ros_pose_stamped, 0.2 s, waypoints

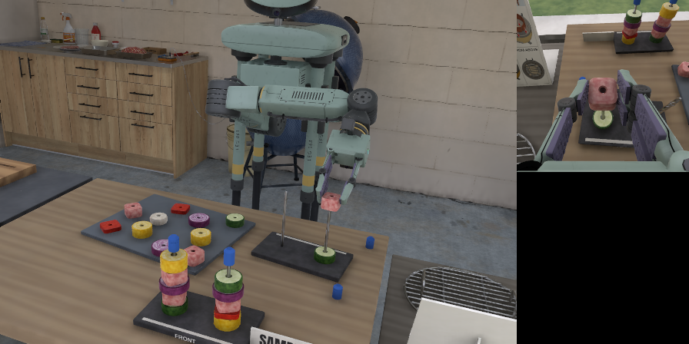R 802 322 165, 82 -8 -57, -10 -100 0, 36. Base. Camera 1672 429 526, -89 -28 -35, -31 95 5
pose: {position: {x: 0.8025, y: 0.3220, z: 0.1647}, orientation: {x: 0.884, y: -0.042, z: 0.465, w: 0.023}}
gripper: {position: 0.0355}
base: {forward: 0.0000, left: 0.0000, turn_left: 0.000}

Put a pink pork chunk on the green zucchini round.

pose: {position: {x: 0.8026, y: 0.3215, z: 0.1374}, orientation: {x: 0.884, y: -0.042, z: 0.465, w: 0.023}}
gripper: {position: 0.0325}
base: {forward: -0.0001, left: 0.0000, turn_left: 0.000}
